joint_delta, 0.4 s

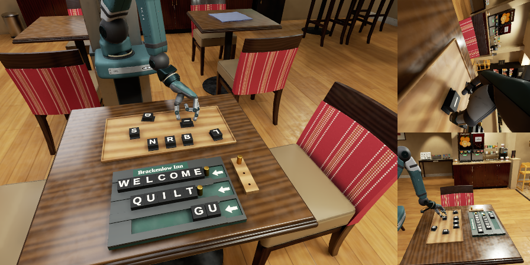R joints -30 28 144 -41 -50, 442 204 796, 53 -22 -82, 38 93 0, 31, tips 15 15 125, 15 78 126, 6 43 74. Torso joints 556. Camera 1182 -1 1328, -74 25 -62, 32 95 1

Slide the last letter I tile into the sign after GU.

R499525496479500486t500510500i500492500m500500500
